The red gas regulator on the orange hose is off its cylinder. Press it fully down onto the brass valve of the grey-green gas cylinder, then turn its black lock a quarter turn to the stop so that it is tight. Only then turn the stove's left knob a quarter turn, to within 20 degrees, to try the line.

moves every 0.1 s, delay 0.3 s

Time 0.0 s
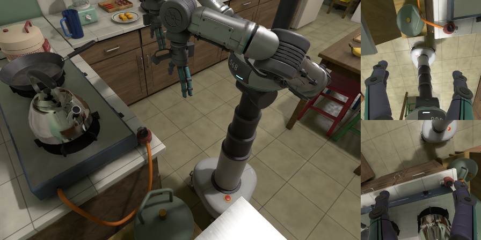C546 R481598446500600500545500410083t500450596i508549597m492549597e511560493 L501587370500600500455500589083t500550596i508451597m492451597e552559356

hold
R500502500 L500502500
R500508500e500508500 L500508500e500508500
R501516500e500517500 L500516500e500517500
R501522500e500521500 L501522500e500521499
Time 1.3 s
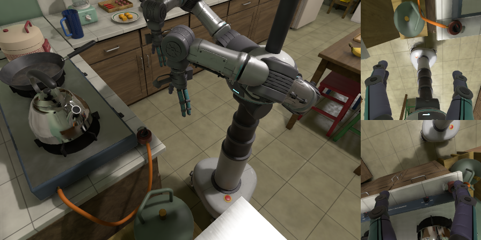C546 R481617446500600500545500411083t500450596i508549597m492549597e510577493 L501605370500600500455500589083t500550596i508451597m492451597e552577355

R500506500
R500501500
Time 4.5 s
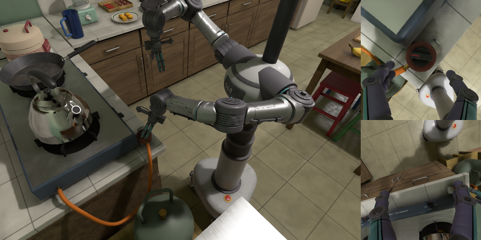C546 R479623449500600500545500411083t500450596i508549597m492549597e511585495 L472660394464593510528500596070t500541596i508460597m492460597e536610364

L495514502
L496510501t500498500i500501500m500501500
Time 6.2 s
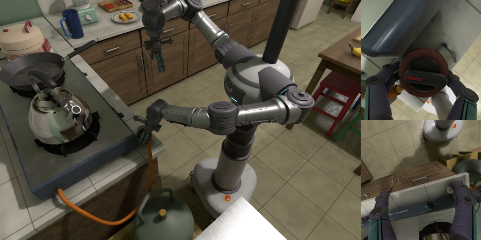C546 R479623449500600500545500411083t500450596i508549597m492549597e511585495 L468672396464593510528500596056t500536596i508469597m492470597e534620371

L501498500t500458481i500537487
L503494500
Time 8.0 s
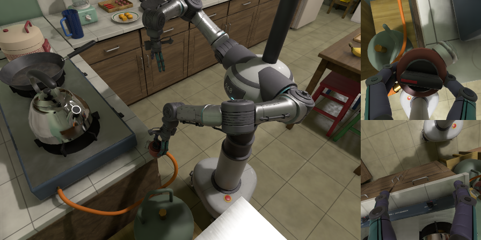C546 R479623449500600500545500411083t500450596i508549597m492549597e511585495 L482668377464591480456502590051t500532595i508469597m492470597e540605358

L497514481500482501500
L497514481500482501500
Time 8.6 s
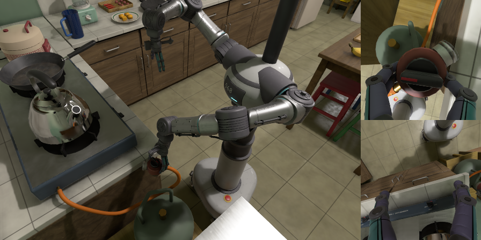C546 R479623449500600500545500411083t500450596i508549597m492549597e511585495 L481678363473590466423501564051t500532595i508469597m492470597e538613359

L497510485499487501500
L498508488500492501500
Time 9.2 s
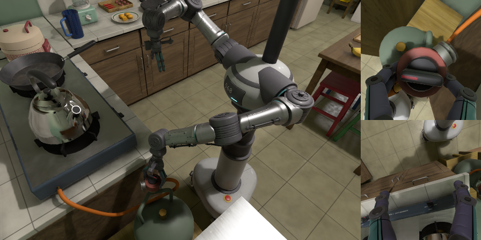C546 R479623449500600500545500411083t500450596i508549597m492549597e511585495 L479686353484589458406500535051t500532595i508469597m492470597e536624364

hold
L503499495
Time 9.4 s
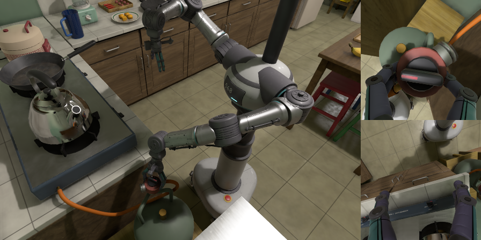C546 R479623449500600500545500411083t500450596i508549597m492549597e511585495 L479686351484589457406500534051t500532595i508469597m492470597e536625364

L507499488
L513501477501500500500
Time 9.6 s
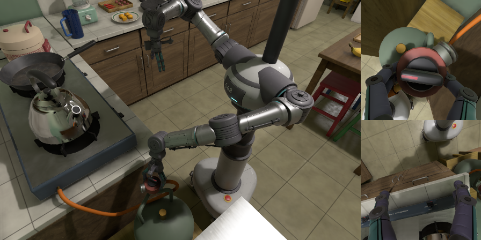C546 R479623449500600500545500411083t500450596i508549597m492549597e511585495 L479686351484589458406500534051t500532595i508469597m492470597e536625364

L517504469
L516513469501500500500
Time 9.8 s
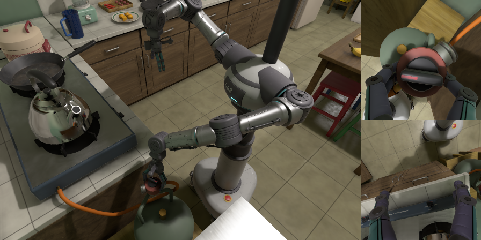C546 R479623449500600500545500411083t500450596i508549597m492549597e511585495 L480686349484589458406500535051t500532595i508469597m492470597e537624361

L513522476501500499500
L508521487501500499500
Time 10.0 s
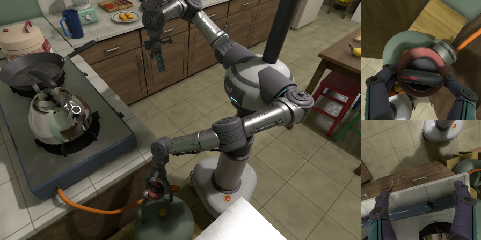C546 R479623449500600500545500411083t500450596i508549597m492549597e511585495 L483687342484590459406499534051t500532595i508469597m492470597e539623355

L503515496
L501508500
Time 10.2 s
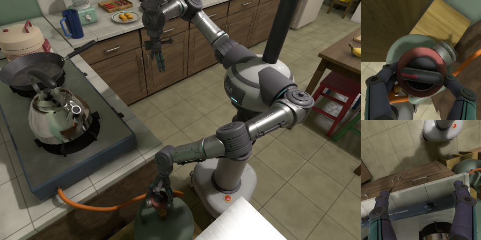C546 R479623449500600500545500411083t500450596i508549597m492549597e511585495 L486692337485590460406499534051t500532595i508469597m492470597e541626353

hold
hold
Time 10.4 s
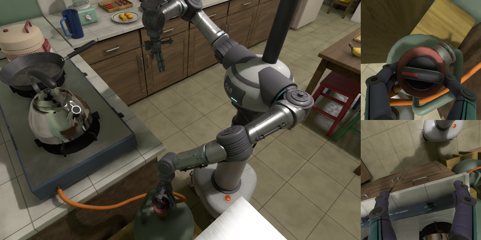C546 R479623449500600500545500411083t500450596i508549597m492549597e511585495 L487695336485590460406499534051t500532595i508469597m492470597e541627353

hold
L500500500
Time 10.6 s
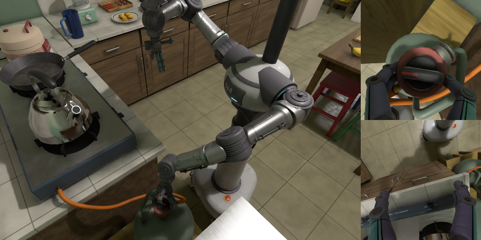C546 R479623449500600500545500411083t500450596i508549597m492549597e511585495 L487697336485590460406499534051t500532595i508469597m492470597e541629353

L500502500499501499500
L500504500498501498500
L500504500
L501504500
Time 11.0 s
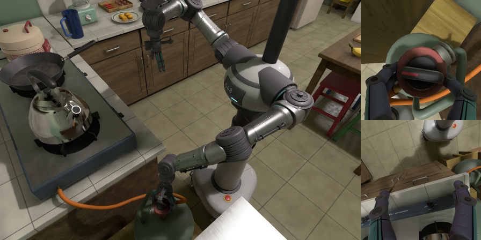C546 R479623449500600500545500411083t500450596i508549597m492549597e511585495 L487697336485590460406499534051t500532595i508469597m492470597e541630354

L501505500
L500505499499500500500
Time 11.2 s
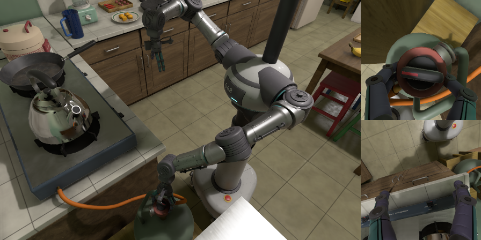C546 R479623449500600500545500411083t500450596i508549597m492549597e511585495 L487698336486590459406501534051t500532595i508469597m492470597e541631355

L500505500
L500507500
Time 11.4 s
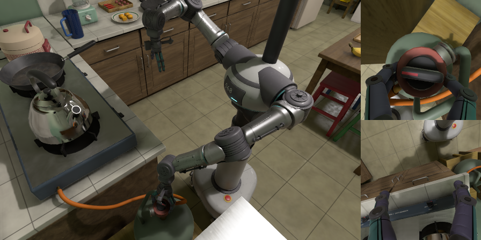C546 R479623449500600500545500411083t500450596i508549597m492549597e511585495 L487699336486590459406501534051t500532595i508469597m492470597e541632355

L500509500
L500510500
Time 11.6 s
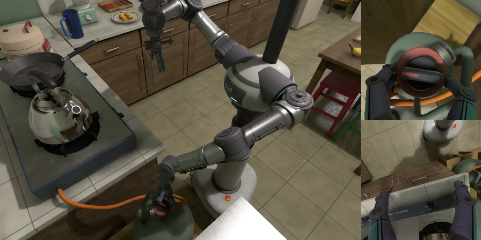C546 R479623449500600500545500411083t500450596i508549597m492549597e511585495 L487700336486590458406501534051t500531595i508469597m492470597e540633356

L501512500i500537488
L499500499500500500500
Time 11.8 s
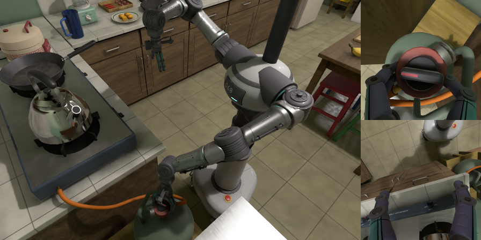C546 R479623450500600500545500411083t500450596i508549597m492549597e511585495 L487700336486590458406501534051t500531595i508469597m492469596e540634357

L500500499
L500502499500501500500
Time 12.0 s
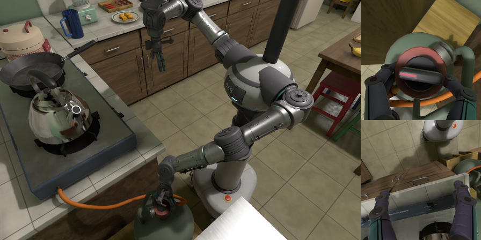C546 R479623450500600500545500411083t500450596i508549597m492549597e511585495 L487701336486589458406501534051t500530595i508468596m492468596e540634357

hold
hold
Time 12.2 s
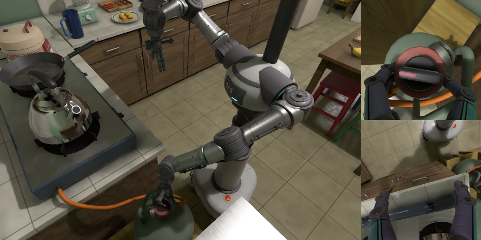C546 R479623449500600500545500411083t500450596i508549597m492549597e511585495 L487700336486590458406502534051t500530595i508468597m492468596e540633357

hold
L501501499
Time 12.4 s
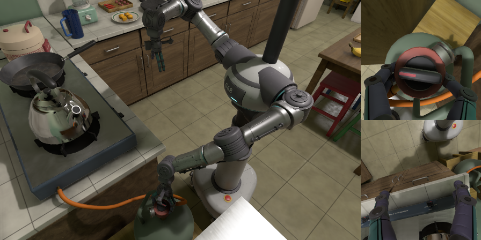C546 R479623449500600500545500411083t500450596i508549597m492549597e511585495 L487700336486590458406502534051t500530595i508468597m492468596e540633356

L501499499
L501498499
L501497499500500500500
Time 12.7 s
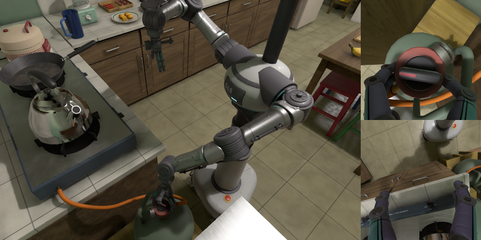C546 R479623449500600500545500411083t500450596i508549597m492549597e511585495 L487700336486590458406502534051t500530595i508468597m492468596e540633356

hold
hold
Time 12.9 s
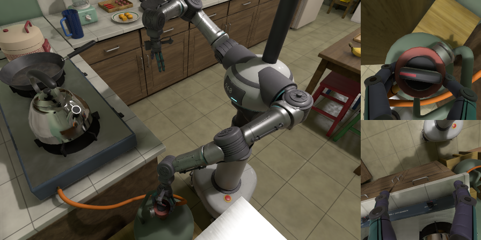C546 R479623449500600500545500411083t500450596i508549597m492549597e511585495 L487700336486590458406502534051t500530595i508468597m492468596e540633356

L500499499500500500500t500477495i500520497m500519497
Lt500499500i500500501m500500501
L500500500t500501500i500499500m500499500
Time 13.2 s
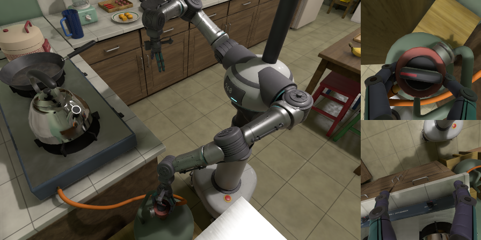C546 R479623449500600500545500411083t500450596i508549597m492549597e511585495 L487700336486590458406502534051t500530595i508468597m492469596e540632356

L500500499501500500500
L501497499504501500500t500499500i500499500m500500499
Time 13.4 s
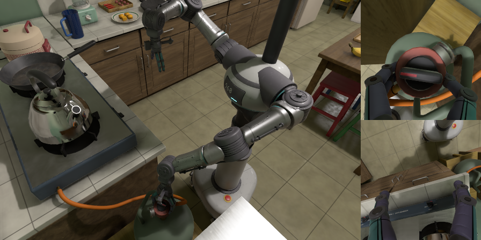C546 R479623449500600500545500411083t500450596i508549597m492549597e511585495 L487700336487590458406502534051t500531595i508468597m492469596e540633356

L501493498507502500500t500501500m500499500
L500490497511502500500t500504500i500496500m500495500
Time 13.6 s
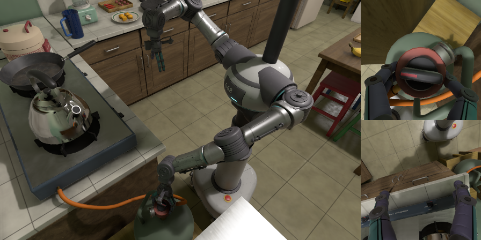C546 R479623449500600500545500411083t500450596i508549597m492549597e511585495 L487700336487590458406502534055t500533595i508466597m492467597e540633356

L500487498513502501500t500507501i500494500m500493501
L500487498514502501500i500496500m500495501
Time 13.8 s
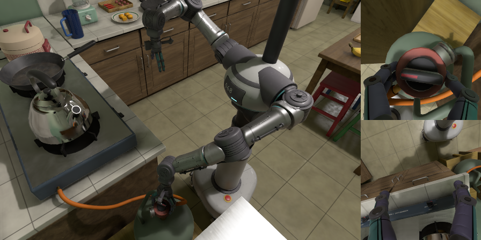C546 R479623449500600500545500411083t500450596i508549597m492549597e511585495 L487700336486591461406501535056t500534595i508466597m492467596e541632355

L500488498514502500500t500496501i500502500m500504500
L501489498512502500500t500489500i500507500m500510500
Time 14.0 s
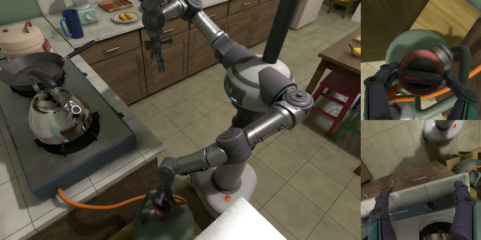C546 R479623449500600500545500411083t500450596i508549597m492549597e511585495 L487697335486595471407497536060t500536595i508464597m492464596e543630351

L501491498510500501500t500486500i500510500m500511500
L500494499508489501500t500490500i500511500m500511500
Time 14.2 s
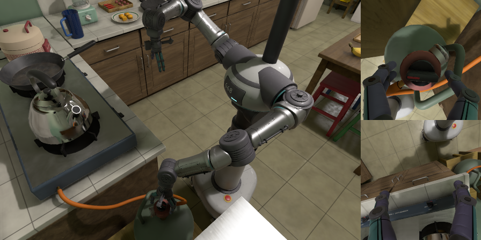C546 R479623449500600500545500411083t500450596i508549597m492549597e511585495 L487694335485597481407493537068t500540596i508461597m492461597e544629349

R500500500t500502500i500499500m500499500 L500498499506476501500t500495500i500511500m500511500
R499502500498501500500t500505500i500495500m500495500 L500500500506464502500i500511500m500512500
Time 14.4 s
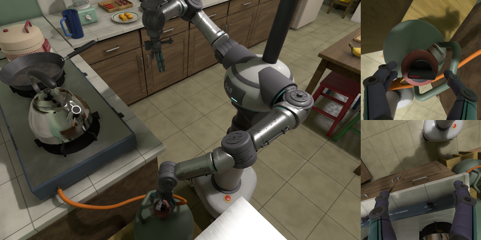C546 R479623449500600500545500411083t500450596i508549597m492549597e511585495 L487692334484598490408489537056t500533596i508466597m492467597e545629347

R498504499496503501500t500508500i500492500m500492500 L500500500507454503500t500497500i500510500m500505500
R496507497493506501500t500510500i500490500m500490500 L500500501507450504500t500495500i500505500m500505500
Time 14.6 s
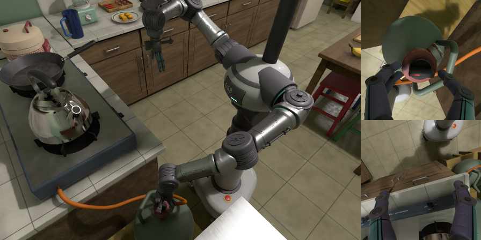C546 R479623449500600500545500411083t500450596i508549597m492549597e511585495 L487691334484599493406487530046t500528596i508470597m492471597e545629348

R494510496490508501500t500510500i500489500m500489500 L501500501507450504500m500504500
R492512496487510501500t500509500i500489500m500489500 L500499501508450504500t500495500i500500499
